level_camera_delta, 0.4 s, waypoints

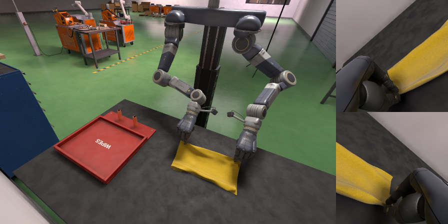R 107 593 551, -10 98 -17, -48 -20 -86, 0, tips 14 38 125, 16 52 126, 6 45 63, -10 43 56, -22 42 50. L 330 592 449, -9 98 -18, 48 20 85, 0, tips 14 -38 125, 17 -51 126, 7 -45 62, -10 -43 56, -22 -41 51. Base. Camera 654, 2 59 80, 100 -3 0

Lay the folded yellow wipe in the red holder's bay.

R447375440494500503500t504522492i504481492m500500501r500500500l501499501 L445375435494500504500t502479492i504520491m500500500r500500500l501501500 B500500500
